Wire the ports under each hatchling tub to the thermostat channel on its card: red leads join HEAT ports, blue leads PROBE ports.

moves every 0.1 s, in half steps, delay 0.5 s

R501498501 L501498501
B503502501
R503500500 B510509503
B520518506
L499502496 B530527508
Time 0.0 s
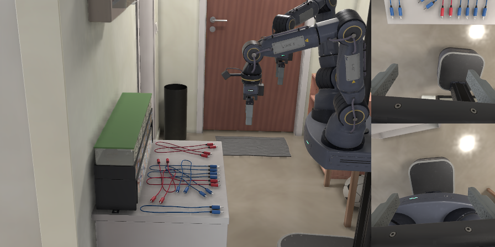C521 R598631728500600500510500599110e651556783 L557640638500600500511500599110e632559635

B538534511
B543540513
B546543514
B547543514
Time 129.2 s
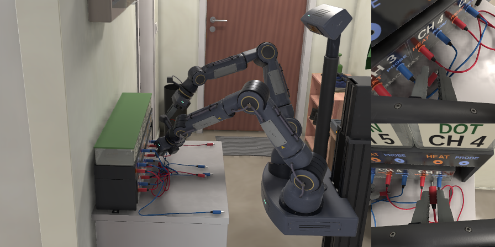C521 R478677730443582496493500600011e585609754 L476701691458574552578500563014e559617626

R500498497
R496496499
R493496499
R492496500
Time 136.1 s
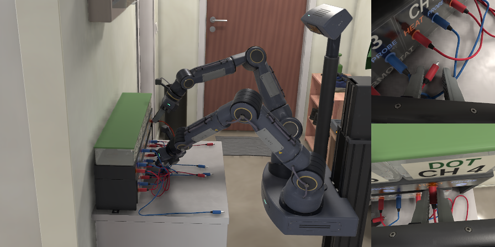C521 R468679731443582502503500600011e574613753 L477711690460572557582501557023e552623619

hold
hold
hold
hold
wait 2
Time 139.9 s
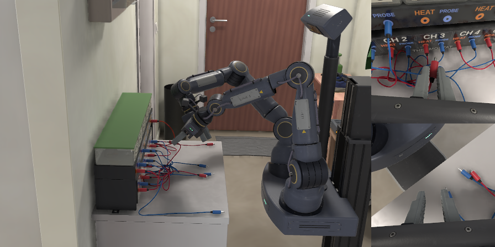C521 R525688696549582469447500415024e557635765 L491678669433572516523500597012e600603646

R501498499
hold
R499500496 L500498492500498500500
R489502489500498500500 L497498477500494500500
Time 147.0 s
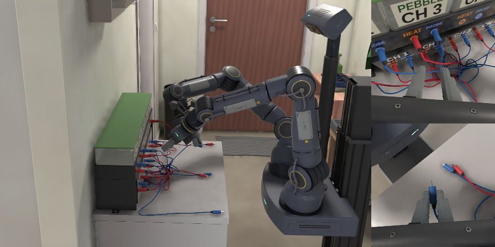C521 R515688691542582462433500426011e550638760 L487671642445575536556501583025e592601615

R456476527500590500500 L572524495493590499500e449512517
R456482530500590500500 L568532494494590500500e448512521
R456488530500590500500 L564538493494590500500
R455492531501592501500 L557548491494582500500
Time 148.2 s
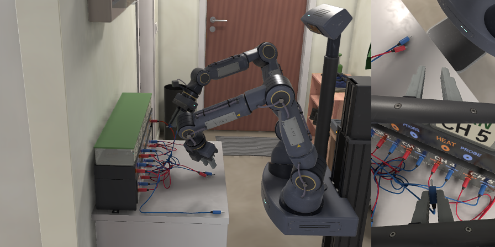C521 R487675707448582475457501590011e586610756 L526688640539582543574500432025e575608610

R492504503
hold
hold
hold
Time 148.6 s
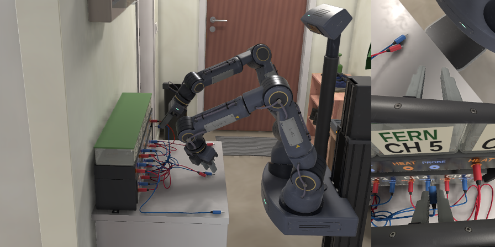C521 R476678712443582500499500600011e578609747 L526691640539582542572500431025e574608611

R500498500
R496496501
R493496501
R490496501
R492498500
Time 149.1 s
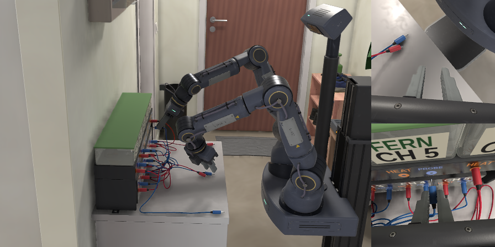C521 R473680713443582501502500600011e575611746 L526691640539582542572500431025e574608611

R492498500
R492498500
R492498500
R490498499
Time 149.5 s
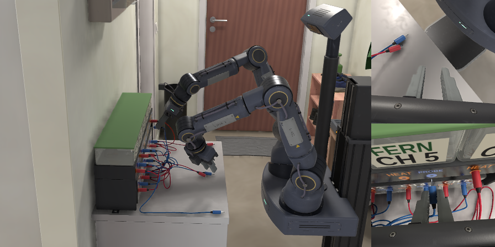C521 R472679713443582501502500600011e574611746 L526691640539582542572500431025e574608611

R490498499
R490498499
R489498500
R489496500
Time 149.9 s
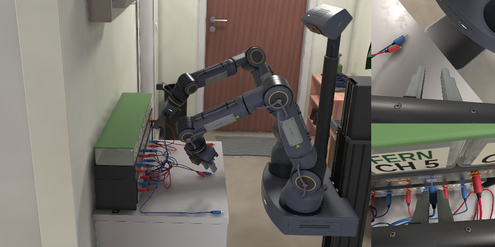C521 R470679713443582502503500600011e572612745 L526691640539582541572500431025e574608611

R489496500
R489496500
hold
hold
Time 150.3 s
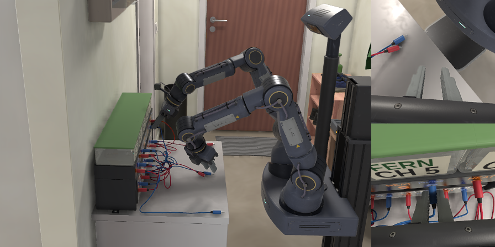C521 R468679713443582502503500600011e571613745 L526691640539582541572500431025e574608611

R497498500
R503498500
R506498500500500503500
hold
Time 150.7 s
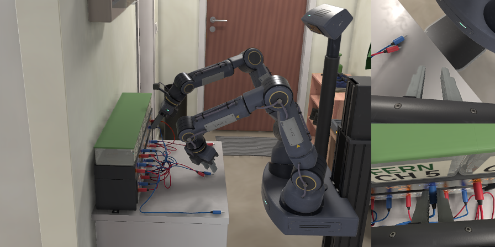C521 R467679713444583502503500600011e569613745 L526691640539582541572500431025e574608611

R504498499
hold
R504498499500500500510
R504498499500500500509
hold
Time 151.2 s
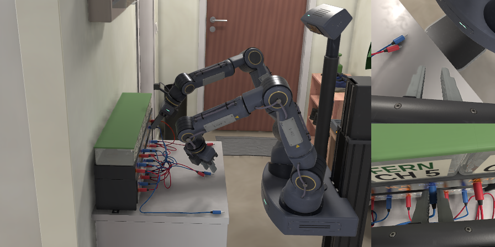C521 R467679713443582502503500600011e570613745 L526691640539582542572500431025e574608611

hold
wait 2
R503498500500498500500 L501498501500502500500
R511486500500496500500 L503494506500512500500
R523474497500490500500 L501490513500526500500
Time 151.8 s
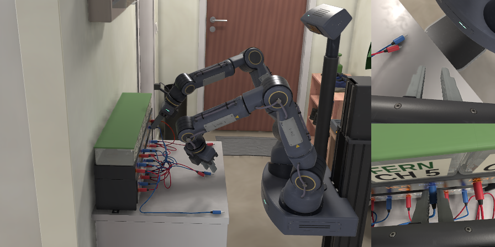C521 R467679713442582502503500600011e570613745 L526691640539582541572500431025e574608611

R541468493500470500500 L500486525500544500500
R559468488500450500500 L499484538500558500500e462516544
R572474487500434500500 L493490550500570500500e454524558
R578482484499422499500 L488504561500576500500e444534568
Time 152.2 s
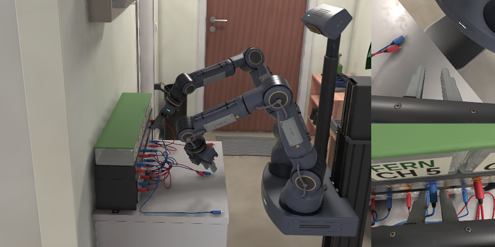C521 R468679713443582501502500600020e571613745 L526690640540582541571500430025e574608611

R581490481499412499500 L479528572500572500500
R582494480500410500500 L475548576500558500500
R582500480499410501500 L475560565500536500500
R579502483499410499500 L479558550501518501500
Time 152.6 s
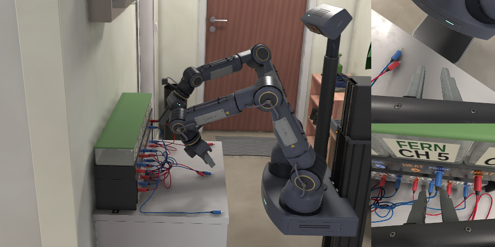C521 R478673711444582487477499597020e579610751 L526688646551582525544500410025e568610616

R579506483499408499500e478530537 L485546535501508501500
R575508484499410499500e465534536 L492530523
R573514485499410499500e453536530 L496516510
R569518487500410500500e445540521
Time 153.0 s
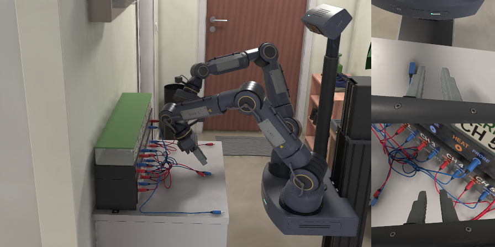C521 R494671708462582457425499566020e588611760 L521695661558582498497500400025e556619631

R568524488500408500500
R564530490501412499500
R554538494501424499500
R541542496500438500500
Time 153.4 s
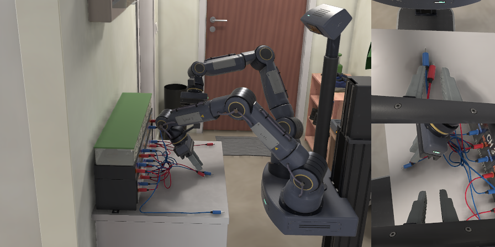C521 R510673705496582443400500507020e586616767 L517703668557582495491500400025e550627638

R528540497500460500500
R514532497500482500500
R507518499500494500500
hold
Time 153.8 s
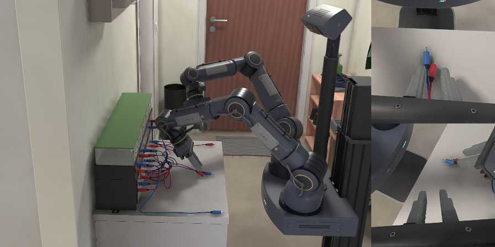C521 R523679703531582452416500445020e574624770 L517704668557582496492500400025e549627638

R501500499
hold
hold
hold
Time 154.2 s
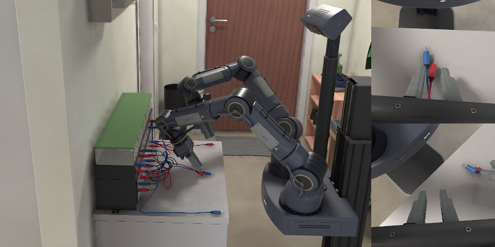C521 R528686703542582461433500426020e567629770 L517704668557582496492500400025e549627638

L503500497501502513494
L503502497503504528500
L506502497503504540500
L503504497504504544500e561444484
L503506497506504540500
L501506499504502530500
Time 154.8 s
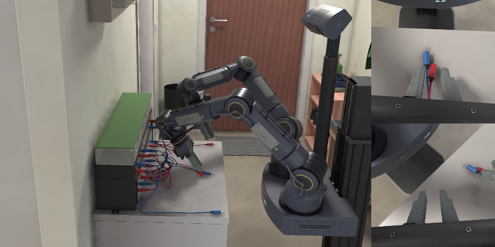C521 R528687703543582461433500426020e567629770 L517704668556582496492500400025e549627638

L501508499501500516500
L501508499
L501506499
L501506499
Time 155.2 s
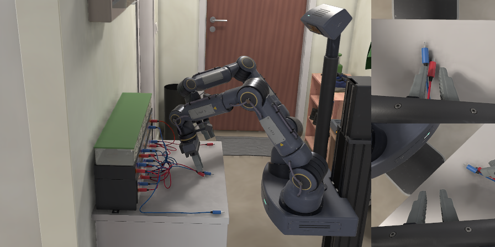C521 R528687703542582461433500426020e567629770 L518705668531595497488500401019e559617635

L501510499
L501512499
L501514499
L501512499501500501482
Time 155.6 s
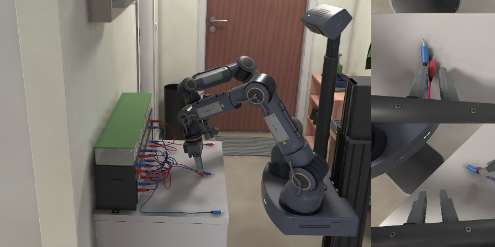C521 R528687703542582461433500426020e567629770 L518707667521598497488500401019e565613633

L503508497
hold
hold
hold
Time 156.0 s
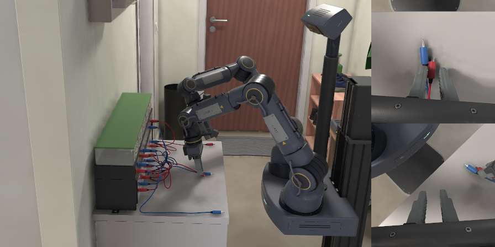C521 R528687703542582461433500426020e567629770 L517709667522598497488500401019e564614634

hold
hold
hold
L500482500
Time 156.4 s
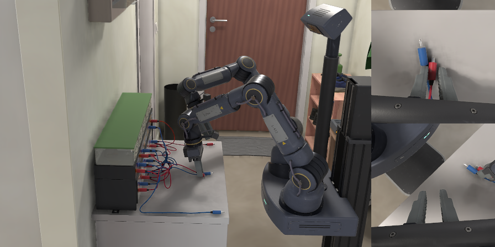C521 R528687703542582461433500426020e567629770 L518711667521598498488500401012e564614633

L500462500500496500500
L497436500500484497500
L493418501499468496500
L483410503501444493500e513492499
L476416507503422492500
L472432509504410490500
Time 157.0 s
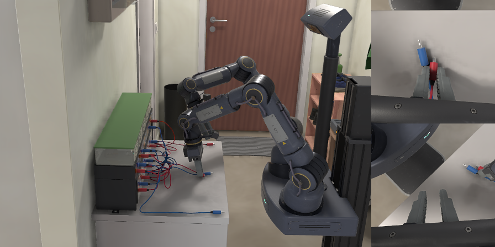C521 R528687703542582461433500426020e567629770 L517710667521598498488500401011e564614633

L469446509506404489500
L469458509507404490500
L465464510508402491500e513492496
L463470509510402493500e520490497
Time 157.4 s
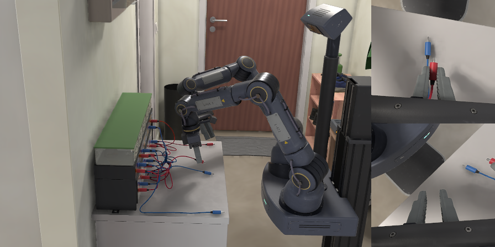C521 R528687703542582461433500426020e567629770 L515694668524597503512500401011e567611632

L460474509510404496500e525486494
L459478507513402499500e531484494
L459482507513402501500
L459488504513400501500
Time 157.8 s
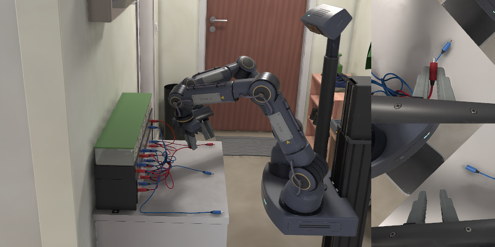C521 R528687703542582461433500426020e567629770 L509682670522595523572501430011e568610630

L458490503511404503500
L455496500510402507500e540488537
L456500499509402508500e538494561
L455504497507404510500e532506585
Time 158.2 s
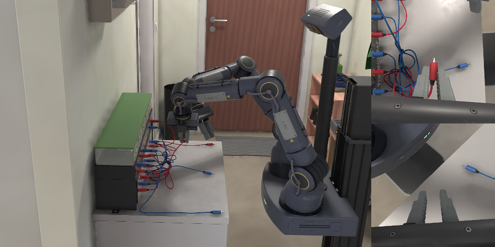C521 R528687703542582461433500426020e567629770 L500676672502592540600500494011e574608629

L450508496507404510500e523520610
L448512496504416510500
L448514496503432508500
L456518496500456506500
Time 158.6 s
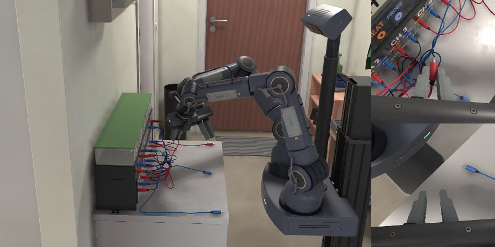C521 R528687703542582461433500426020e567629770 L490675672470588538579500561011e582604632

R501498499 L466516497500476503500
L483508497501492501500
hold
hold
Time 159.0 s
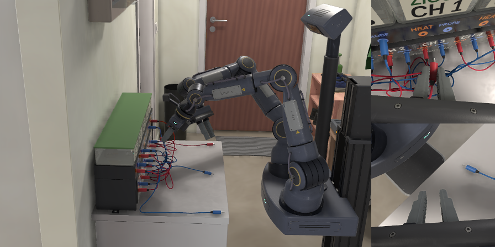C521 R528687703542582461433500426020e567629770 L480677672447584513524500597011e586608653

hold
hold
L499500499
L493500499
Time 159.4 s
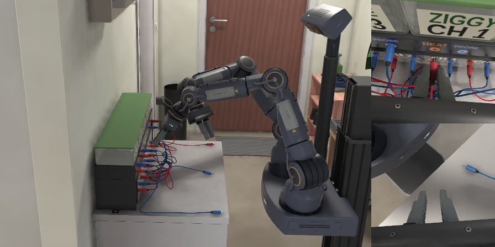C521 R528687703542582461433500426020e567629770 L472680671443582501502501600011e582615664

L492500500
L492500500
L492498497
L492498497
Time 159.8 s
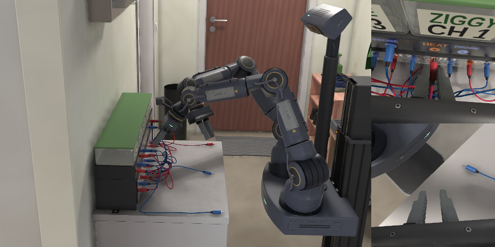C521 R528687703542582461433500426020e567629770 L472680671443582501502500600011e582615664

L492498497
L492498500
L490498499
L490498499
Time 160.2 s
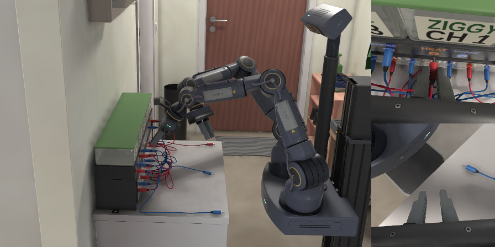C521 R528687703542582461433500426020e567629770 L470680672443582501502500600011e580615664

L489498500
L489498500
L489498500
L489498500
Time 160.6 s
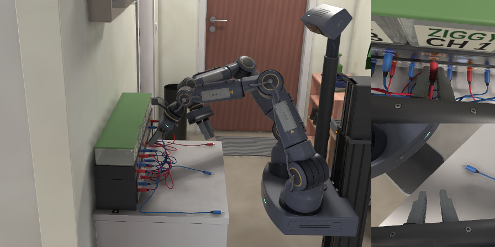C521 R528687703542582461433500426020e567629770 L468680672444583501502500600011e578616664

L486498500
hold
hold
L497500500
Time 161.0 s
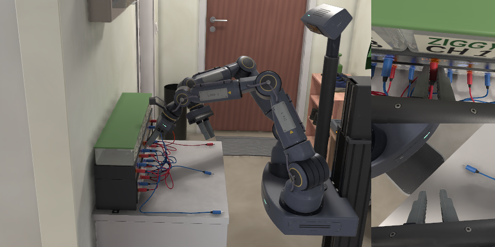C521 R528687703542582461433500426020e567629770 L466680671444583501502500600011e577617664

L504500499
L507500499
hold
hold
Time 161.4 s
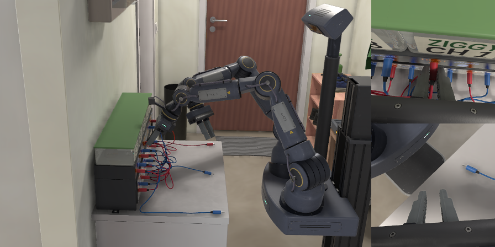C521 R528687703542582461433500426020e567629770 L466680671445584501502500600011e575618664

L506500500500500500513
hold
hold
hold
